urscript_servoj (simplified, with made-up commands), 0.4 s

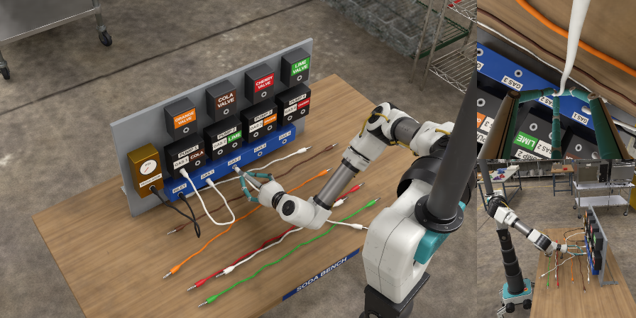R joints 57 35 -121 91 -23 -79 43, 649 -190 67, 92 -21 -34, 22 98 0, 9, tips 0 -13 199, 7 5 199, -10 5 199. Torso joints 468. Base. Camera -214 737 1492, 47 -50 -73, -73 -68 -1
servoj([0.9934, 0.6144, -2.1085, 1.5822, -0.4038, -1.3706, 0.7428])
rq_move(242)
set_thumb([0.000, -0.013, 0.199])
set_index([0.007, 0.005, 0.199])
set_middle([-0.010, 0.005, 0.199])
set_torso([0.468])
set_base([0.000, 0.000, 0.0000])

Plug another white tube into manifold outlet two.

servoj([0.9955, 0.6148, -2.1059, 1.5748, -0.4024, -1.3606, 0.7452])
rq_move(255)
set_thumb([0.000, -0.004, 0.198])
set_index([-0.001, -0.001, 0.197])
set_middle([-0.005, 0.003, 0.198])
set_base([0.000, 0.000, 0.0002])
